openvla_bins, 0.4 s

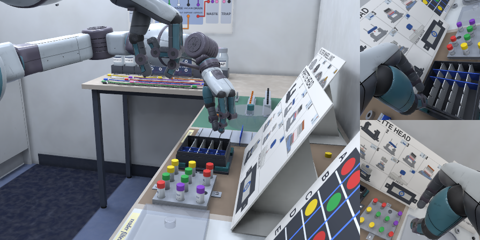R -45 -104 701, 0 95 30, 97 8 -24, 12, tips 22 35 153, 23 81 155, 8 54 93. L 112 16 1009, 3 98 19, -49 -15 86, 0, tips 21 -43 153, 24 -73 155, 9 -54 93. Camera 407, 0 -95 -30

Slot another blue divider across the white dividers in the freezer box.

128 128 128 128 128 128 26 128 128 128 128 128 128 128 128 128 170 115 184 128 19 92 0 128 128 128 128 128 128 128 128 128
